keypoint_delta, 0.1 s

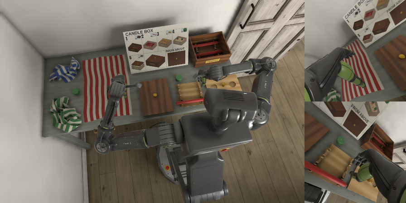R 290 1097 555, 4 97 -24, -17 24 95, 27, tips 15 26 124, 21 68 125, 4 68 126, -12 69 121, -27 70 110. L -179 1009 483, 0 100 0, 18 0 -98, 96, tips 15 12 123, 21 -106 124, 4 -106 125, -13 -107 122, -28 -104 102. Base. Camera 2052, -2 93 36, 100 2 0

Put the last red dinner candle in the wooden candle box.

R479519467500501504501499495t500500500i500500500m500500500r500500500l500499500 L500500500
